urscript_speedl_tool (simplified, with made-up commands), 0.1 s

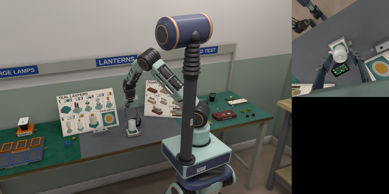R -116 809 1333, 0 100 0, -100 0 -9, 65. Base. Camera 907, -1 42 91, 100 2 0

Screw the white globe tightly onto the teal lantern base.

speedl(in_tool([0.000, 0.000, 0.000, 0.00, 0.00, 0.00]), a=5)
rq_move(167)
set_base([0.000, 0.000, 0.00])
